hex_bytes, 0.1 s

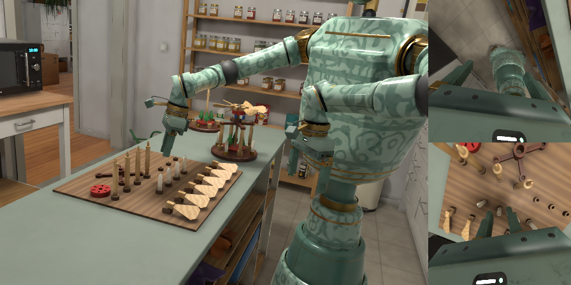R -116 378 1055, -20 98 -5, -29 -1 96, 29. L 271 344 846, 1 100 0, -39 0 92, 110. Base. Camera 504, 3 30 95, 100 -10 0

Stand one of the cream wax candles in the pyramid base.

84674B86F8177F2796BB6800800800800800800000800800800
